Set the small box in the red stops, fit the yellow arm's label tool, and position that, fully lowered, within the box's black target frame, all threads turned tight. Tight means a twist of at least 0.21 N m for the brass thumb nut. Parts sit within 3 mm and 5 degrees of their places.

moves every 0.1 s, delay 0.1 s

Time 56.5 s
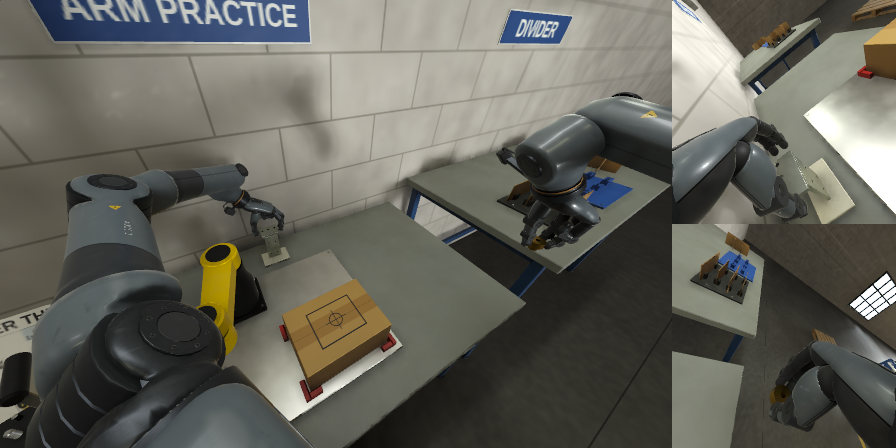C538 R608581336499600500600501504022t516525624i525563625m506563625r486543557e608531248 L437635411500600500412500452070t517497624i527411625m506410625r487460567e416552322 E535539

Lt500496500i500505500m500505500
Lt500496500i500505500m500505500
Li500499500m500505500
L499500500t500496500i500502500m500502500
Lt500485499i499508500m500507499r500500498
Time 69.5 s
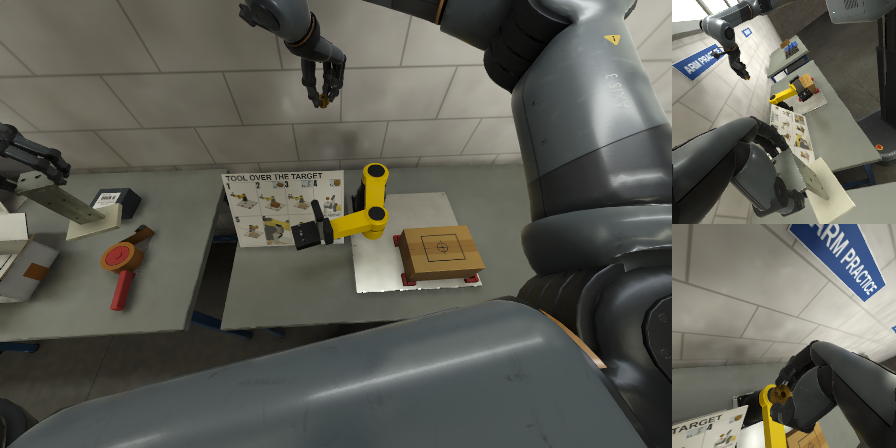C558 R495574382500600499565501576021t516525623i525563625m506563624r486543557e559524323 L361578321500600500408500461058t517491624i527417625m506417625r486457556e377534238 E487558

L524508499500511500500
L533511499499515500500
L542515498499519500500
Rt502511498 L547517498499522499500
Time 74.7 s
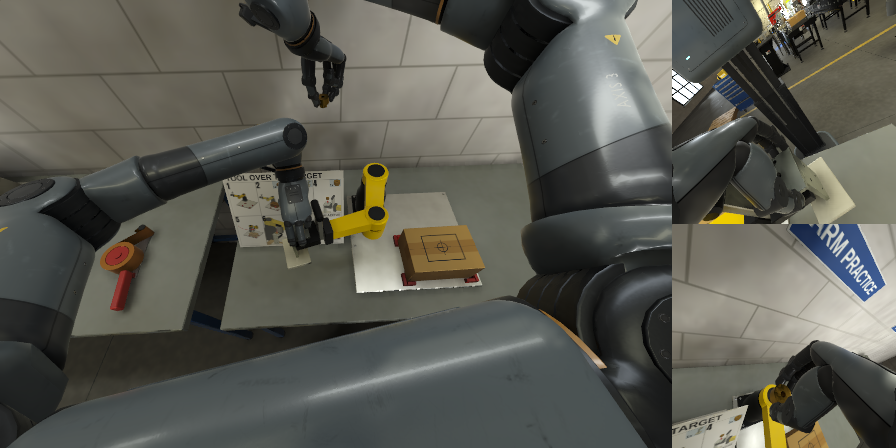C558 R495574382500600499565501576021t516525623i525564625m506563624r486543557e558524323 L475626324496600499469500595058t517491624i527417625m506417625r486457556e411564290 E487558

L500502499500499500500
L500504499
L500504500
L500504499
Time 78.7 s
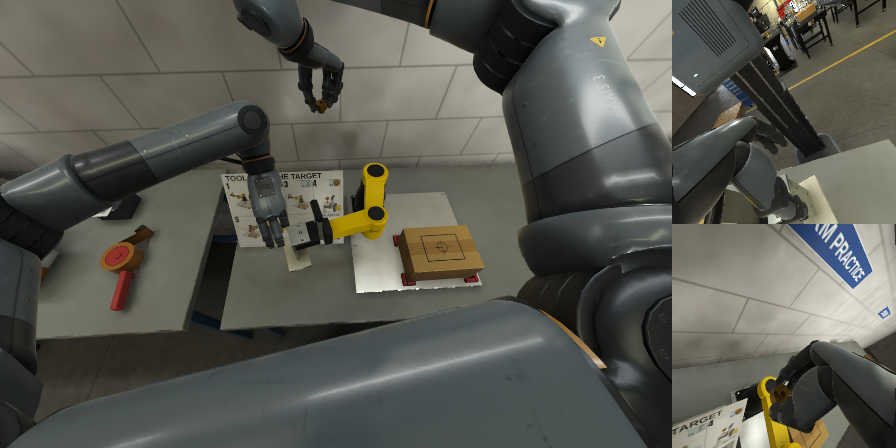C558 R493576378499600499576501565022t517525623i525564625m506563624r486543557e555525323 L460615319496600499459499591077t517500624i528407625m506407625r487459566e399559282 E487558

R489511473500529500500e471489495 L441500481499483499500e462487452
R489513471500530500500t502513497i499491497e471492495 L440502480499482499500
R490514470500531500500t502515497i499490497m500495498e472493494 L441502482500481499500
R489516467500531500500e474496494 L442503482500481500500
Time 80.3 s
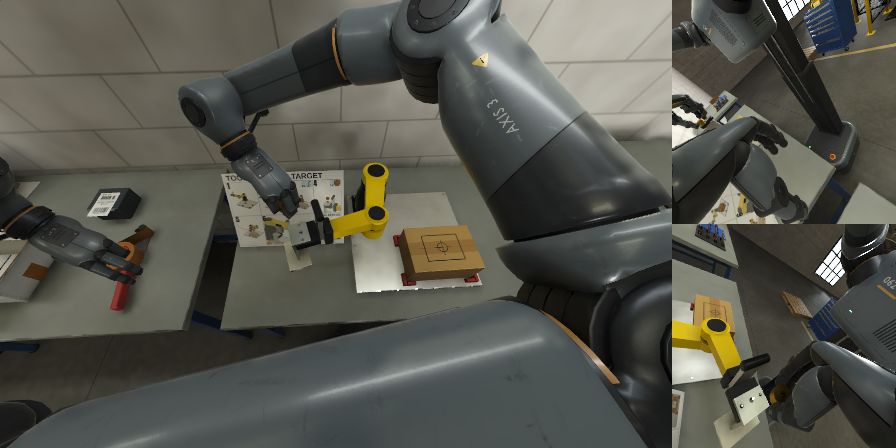C558 R474602324501600500574500433021t516525624i525563626m506563624r486543557e531525320 L379619293501600500404500528077t517500624i528407625m506407625r487459566e376538227 E487558

hold
hold
hold
R501502500
R502506500
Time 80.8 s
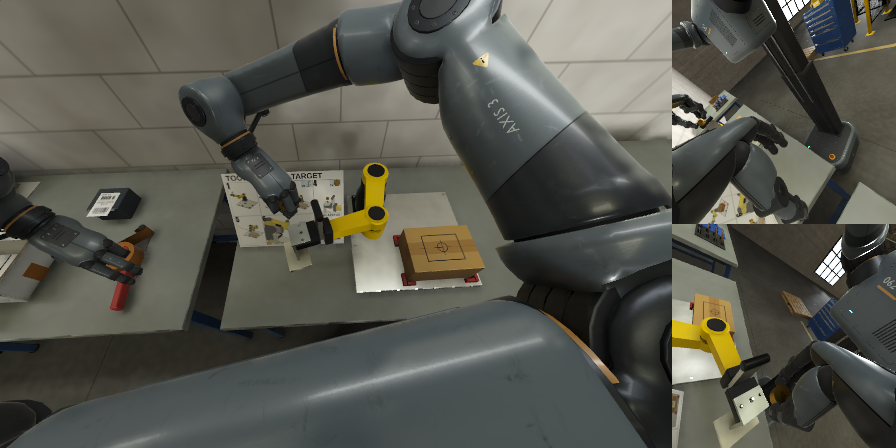C558 R474602324500600500574500433022t516525624i525563626m506563624r486543557e531526320 L379619293500600500404500528077t517500624i528407625m506407625r487459566e375538227 E487558

R504510500501500499500
R505514499
R505516498501500499500
R506517498501500499500
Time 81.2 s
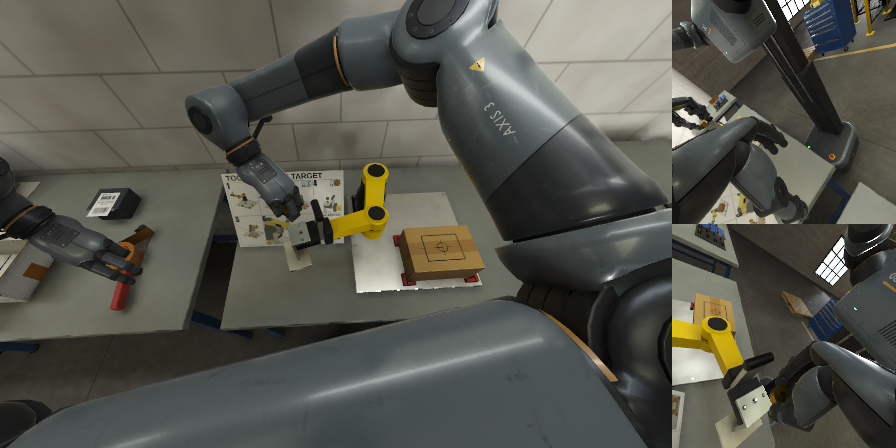C558 R475606324501600501574500433022t516525624i525563626m506563624r486543557e531527320 L379619293500600500404500528077t517500624i528407625m506407625r487459566e375538227 E487558

R506517499501500499500
R506517499501500499500
R506517499501500499500
R505518499501500499500
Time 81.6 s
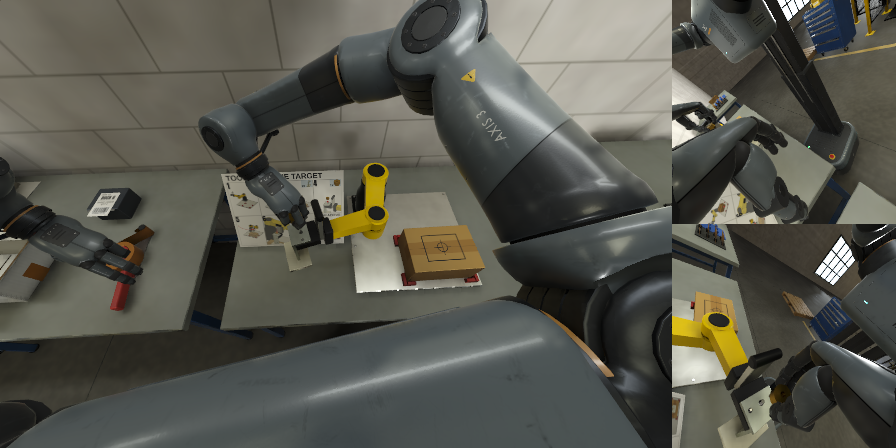C558 R478614323503600502574499433022t516525624i525563626m506563624r486543557e531530321 L379619293500600500404500528077t517500624i528407625m506407625r487459566e375538227 E487558

R504517499
R503515500
R502512500
R501508500
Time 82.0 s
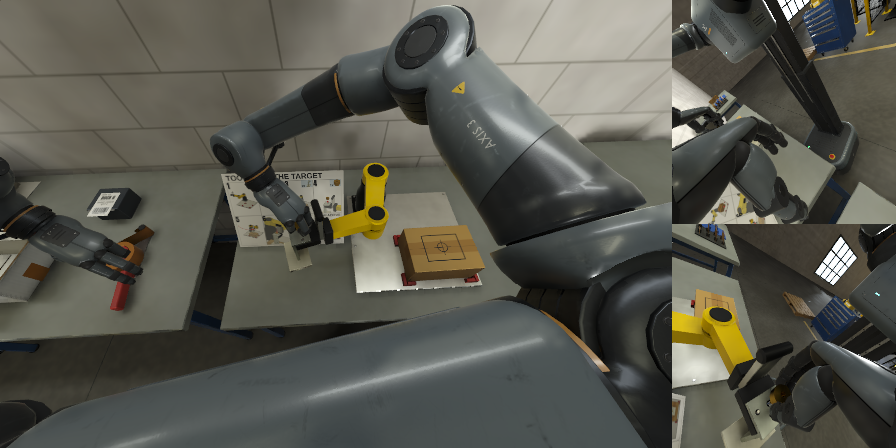C558 R480621323504600503574499433022t516525624i525563626m506563624r486543557e531534321 L379619293500600500404500528077t517500624i528407625m506407625r487459566e375538227 E487558

hold
hold
hold
R500500499501500499500
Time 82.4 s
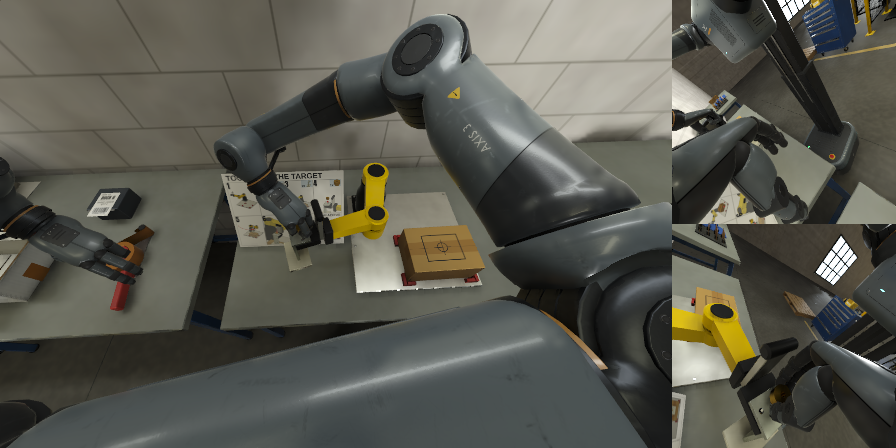C558 R480623323504600503574499433022t516525624i525563626m506563624r486543557e531535322 L379619293500600500404500528077t517500624i528407625m506407625r487459566e375538227 E487558

R499501498503500497500
R499503498504500496500
R499504499
R500504500
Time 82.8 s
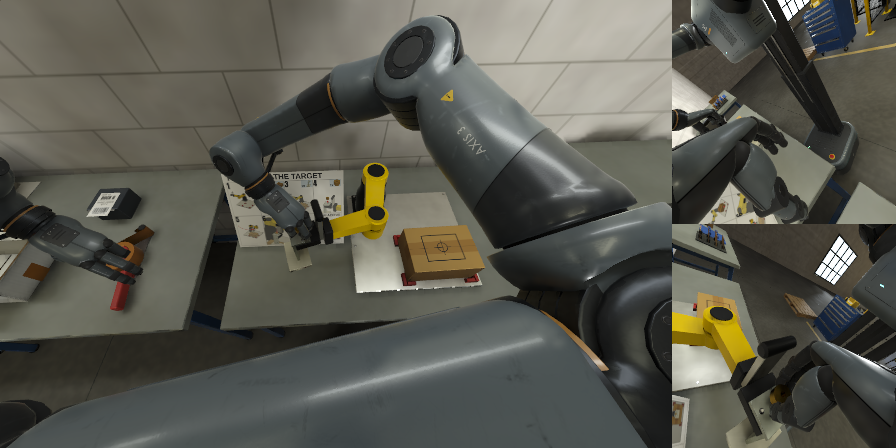C558 R479624323508599507574499433022t516525624i525563626m506563624r486543557e528535321 L379619293500600500404500528077t517500624i528407625m506407625r487459566e375538227 E487558

R500504500
R500504500
R501500500t502513497i499491498
R500499500t502514497m500496499
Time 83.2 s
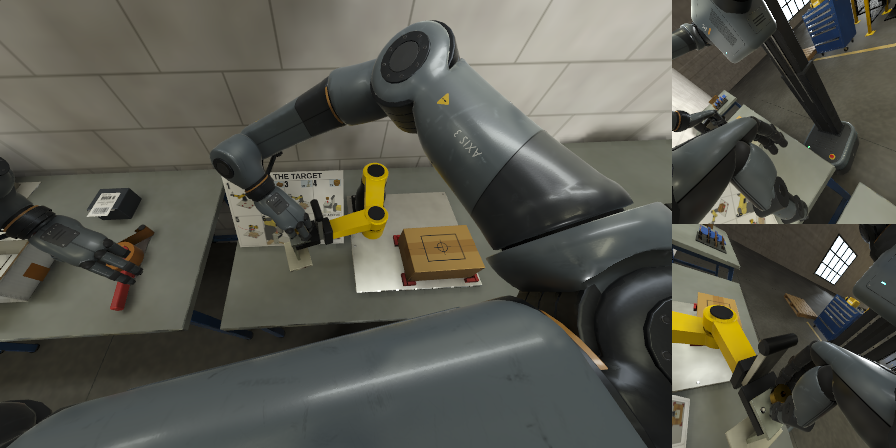C558 R479625323508599507574499433021t516525624i525563625m506563624r486543557e527536321 L378619293500600500404500528077t517500624i528407625m506407625r487459566e375538227 E487558

R500500500i499491497
hold
Ri499490497
hold
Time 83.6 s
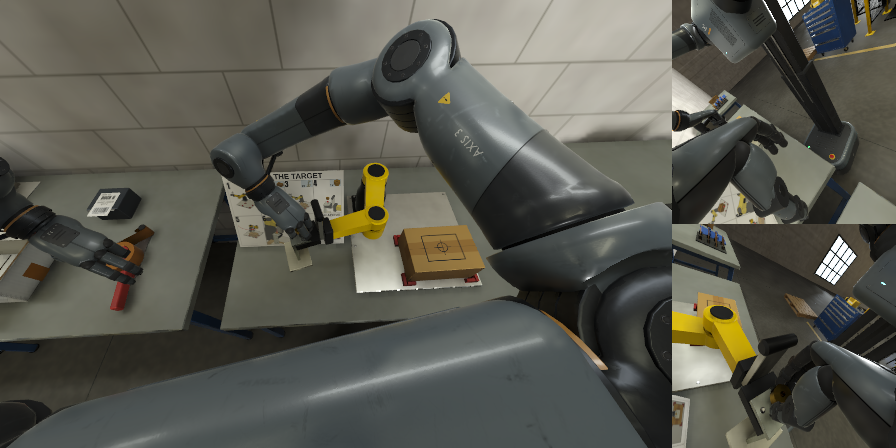C558 R479625323508599507574499433021t516525624i525563625m506563624r486543557e528536321 L379619293500600500404500528077t517500624i528407625m506407625r487459566e375538227 E487558

R500500500m500496498
R500500500499503499500t503516496i499489497m500495498
R500500500499507498500
R499500500499510498500t503517496
R499500500499511498500
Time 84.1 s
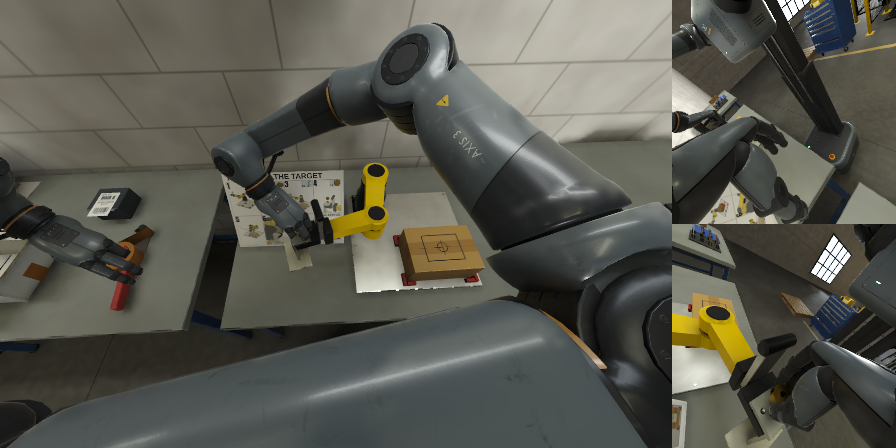C558 R479625323509599506571497429021t516525624i525563626m506563624r486543557e528537321 L379619293500600500404500528077t517500624i528407625m506407625r487459566e375538227 E487558

R500500500501525500500
R500500500504543501500i499488496
R500501500506553502500
R500501500507556503500t502517495m500494498
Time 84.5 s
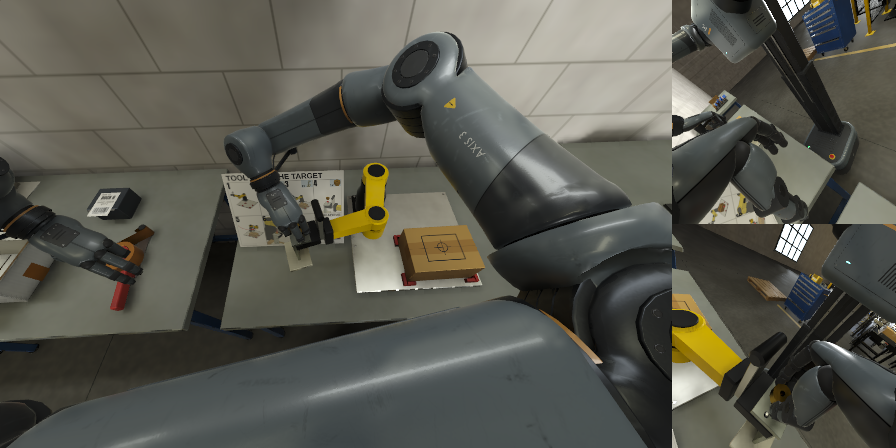C558 R479625323512599504539499408021t517526624i525564626m506563624r486543557e534539323 L379619293500600500404500528077t517500624i528407625m506407625r487459566e376538227 E487558

R500500501507556503500t503519495i499487496m500493498e549488505
R500500501507555503500t503522493i499486495m500493497
R500500501506548503500t504523493m500492497
R501500501505538502500
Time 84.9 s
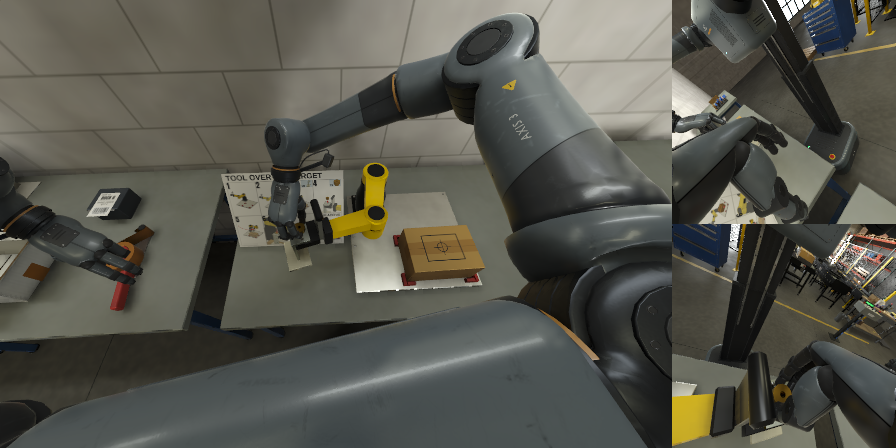C558 R479625323512599504459509409021t516525624i525563625m506562624r486543557e553535325 L378619293500600500404500528077t517500624i528407625m506407625r487459566e375538227 E487558

R501500501503523501500i499487496
R501500501501509501500
hold
R501500501501500500500
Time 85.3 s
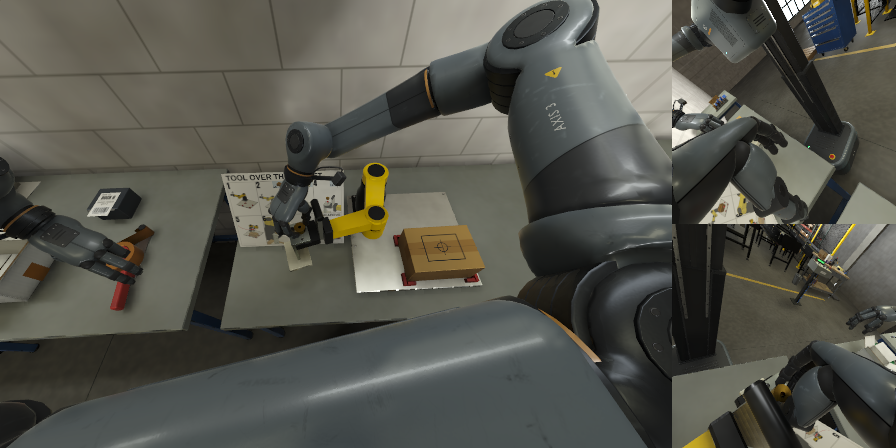C558 R479625323512599502428510431021t516525624i525563625m506562624r486543557e562532324 L379619293500600500404500528077t517500624i528407625m506407625r487459566e375538227 E487558

hold
Rt503520495i499488497m500494498
R501500502501499499500t501508498i500495499m500497499
R501500503501497499500t500499500i500501500m500501500
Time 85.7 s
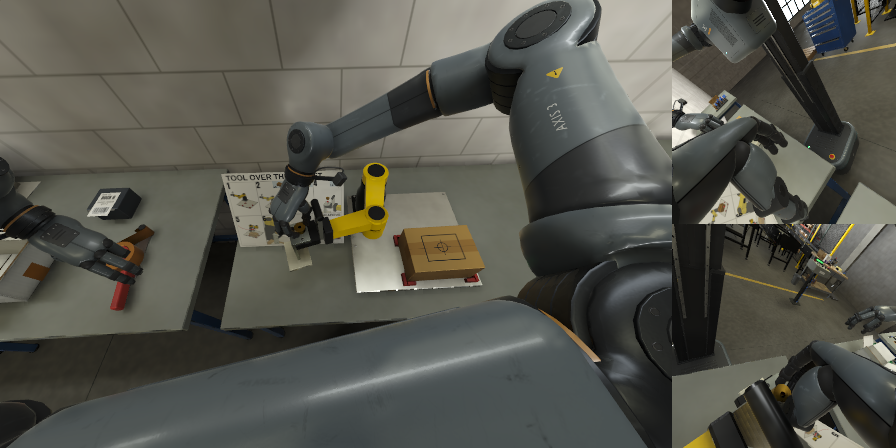C558 R479625323511599503428510431021t516525624i525563625m506562624r486543557e562532324 L379619293500600500404500528077t517500624i528407625m506407625r487459566e375538227 E487558

R501500503500493499500
R501501502499486499500t500498500i500501500m500501500
R501501501497471499500t500497500i500501500m500501500
R500501501495455498500t500495500i500502499m500504500
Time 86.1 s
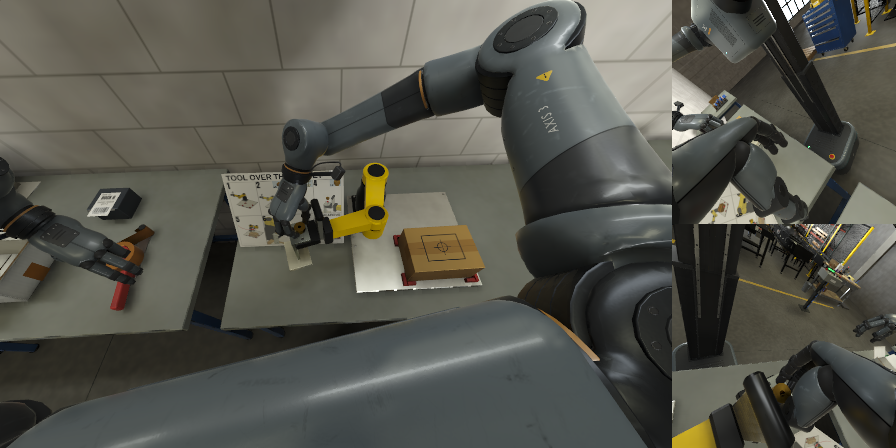C558 R479625324512599503440510421025t516524624i525567626m506565624r486543557e560533325 L379619293500600500404500528077t517500624i528407625m506407625r487459566e375538227 E487558

R500501501494446497500t500497500i500502499m500504499
R499500500493444497500t500499500e447508495
R499500499493444497500
R499499498494444497500i500499500m500499500
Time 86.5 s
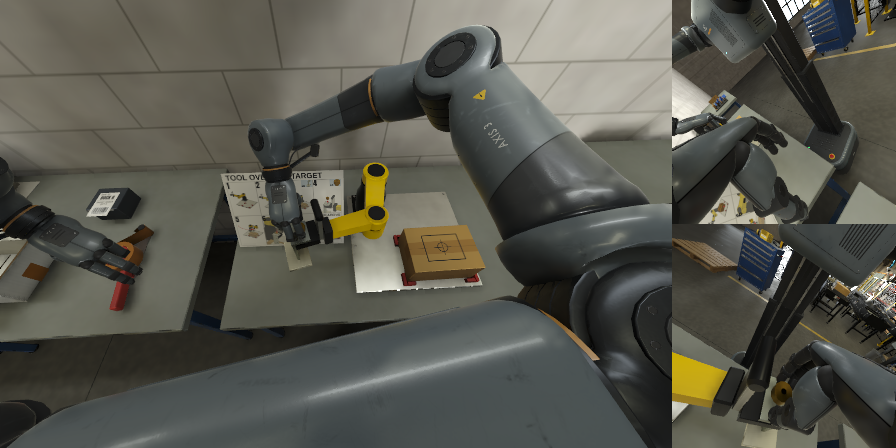C558 R479625324511599503514501401032t516521624i526570625m506569623r486543557e542538325 L379619293500600500404500528077t517500624i528407625m506407625r487459566e375537227 E487558

R499499499494444497500i500499500
R499499499494444497500t500501500i500501500r500499502
R500500499494445498500t501502500m500501501r500498506
R500500499495448498500i500501500r500497507
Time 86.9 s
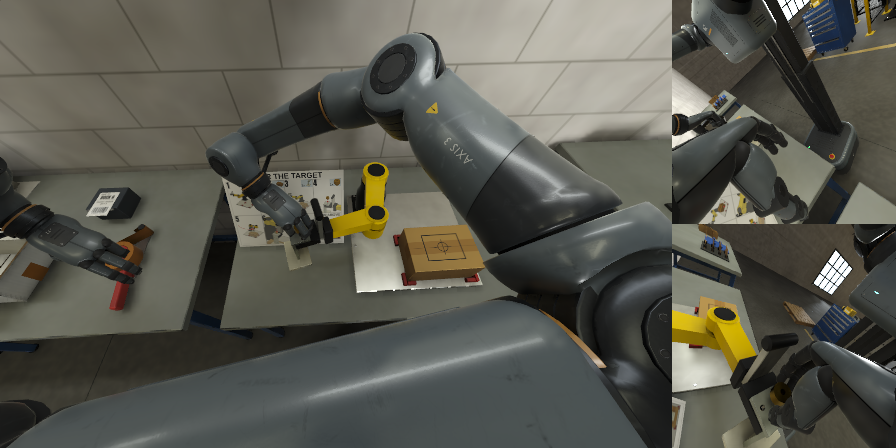C558 R479625323512599503582492444031t516521624i526570625m506568624r487542558e525539320 L379618293500600500404500528077t517500624i528407625m506407625r487459566e376537227 E487558

R500500499497465498500t501502500r500499506
R500500500499485499500r500500504
R500500500r500500503
hold
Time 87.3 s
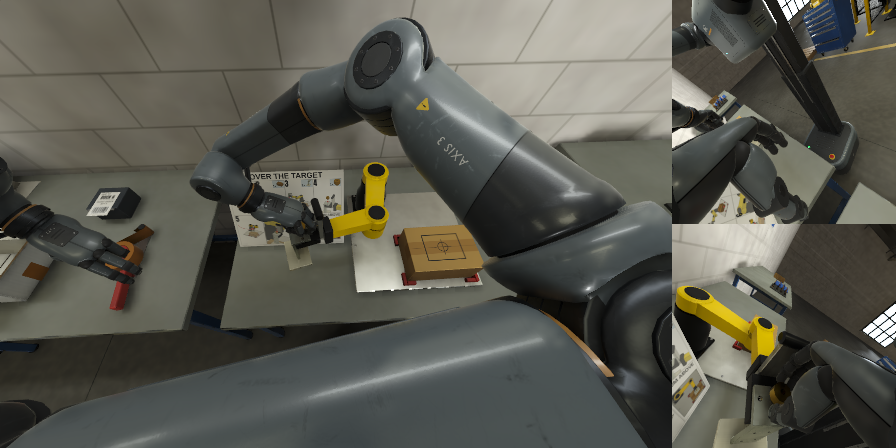C558 R479625324512599503598489483030t517523624i526570625m506569624r487541565e519535317 L379618293500600500404500528077t517500624i528407625m506407625r487459566e376537227 E487558

Rt500503500i500497500m500499500
R500500499501502500500t500506500i499493500m500495500
R501500499501504500500t500506500
R501500499501508501500t500505500i500498500m500501500
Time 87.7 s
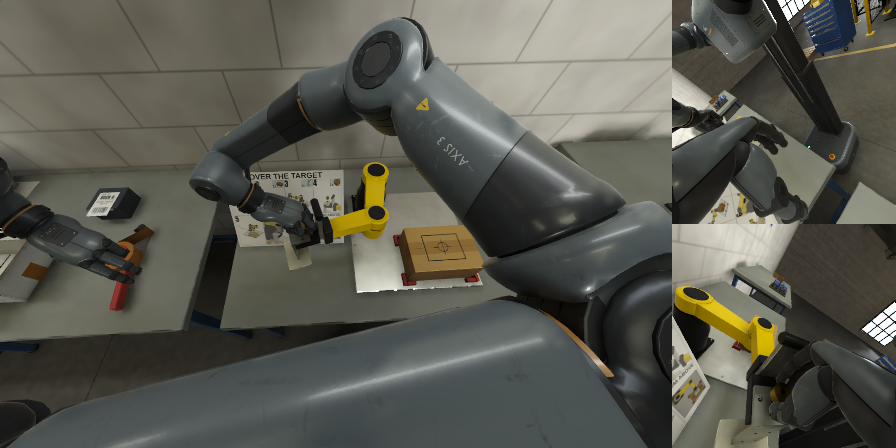C558 R479625323512599504597489481024t517527624i525567625m506567625r487540566e519535316 L379618293500600500404500528077t517500624i528407625m506407625r487459566e375537227 E487558

R500500499501513501500t500507498i500495498m500498499
R500501499503527501500t502516495i499491497m500493497r500500497e507508505
R500501500505544502500t503523492i499487496m500489496
R501500500506554503500i499487496r500500497
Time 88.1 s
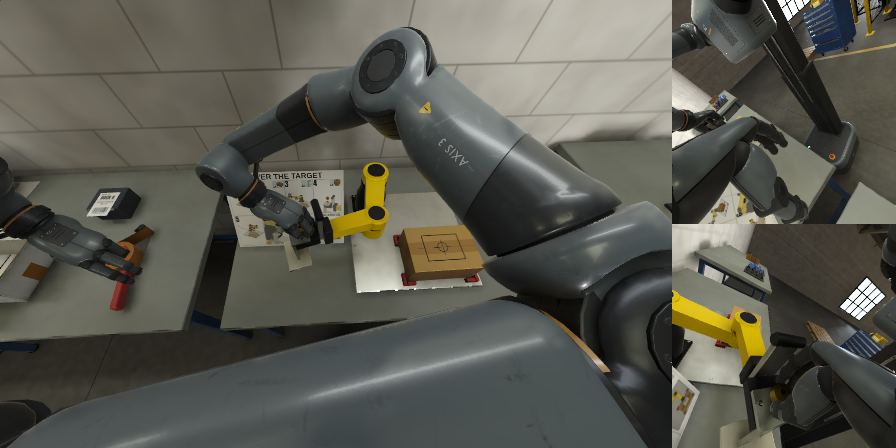C558 R479625323512599504587491451021t516528624i525566625m506566624r487540565e521537318 L379619293500600500404500528077t517500624i528407625m506407625r487459566e376538227 E487558

R501500500507556503500i499486496r500500497
R501500500507555502500r500500497e537500512
R501500500507556502500i499487496r500500497
R501500500507556503500
